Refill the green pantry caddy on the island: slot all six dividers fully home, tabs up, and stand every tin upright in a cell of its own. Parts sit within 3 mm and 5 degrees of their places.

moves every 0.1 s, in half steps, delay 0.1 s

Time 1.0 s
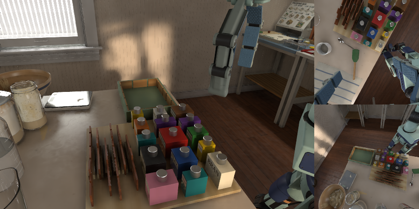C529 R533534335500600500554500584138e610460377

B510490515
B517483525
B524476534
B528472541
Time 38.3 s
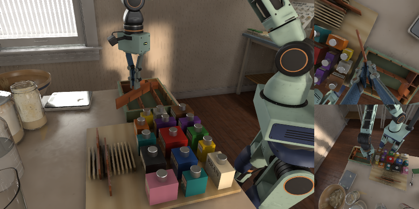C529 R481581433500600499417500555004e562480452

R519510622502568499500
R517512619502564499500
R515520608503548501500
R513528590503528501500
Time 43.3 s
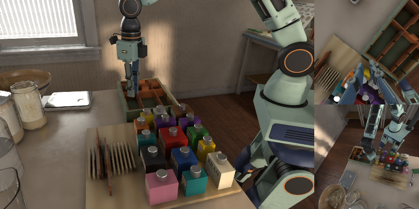C529 R478585425500600500540500592019e558478438

R479504386498552501500
R479506386498552501500e471518445
R479506386498552501500e470522443
R480508388500552500500e471524438
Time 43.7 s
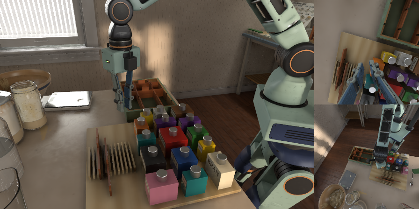C529 R474586400499600499572501569019e551481425

R480512388498552501500e472528435
R480516388498550501500e474534434
R481522397498536501500e474538439
R483528412499522503500e475538447
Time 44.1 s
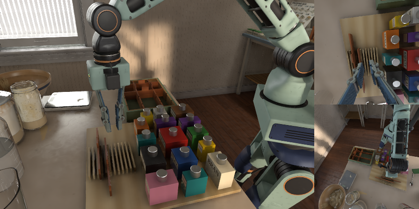C529 R470588375500600499593501537019e545488411

R491530442
R496526474
R499514494498500501500
hold
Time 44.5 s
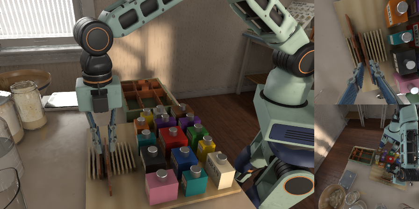C529 R467594362499600500596501527019e540495402

hold
hold
R499512498
R501524497501500497500
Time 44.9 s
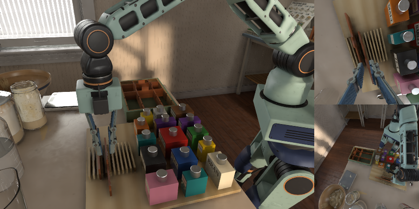C529 R467595361499600499596501527019e540495402

R501530497
R500528500
R501520502
R500510500
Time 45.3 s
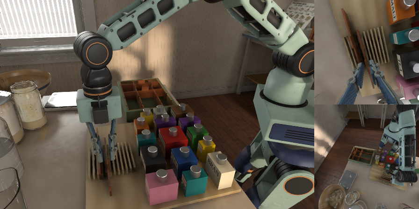C529 R467601361500600499596500527019e538498401

hold
hold
R500498500500500500481
hold
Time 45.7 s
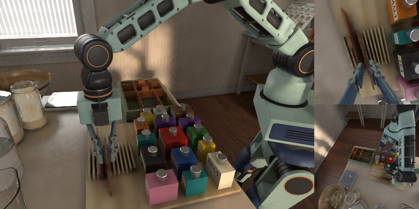C529 R467602361500600499596500527019e538498401

R500500500
hold
hold
hold
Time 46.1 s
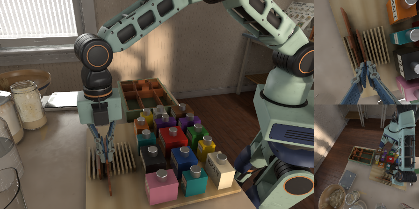C529 R467602361500600499596500527004e538498401

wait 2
R500480500
R501454502
R504422514
R508408533500496500500
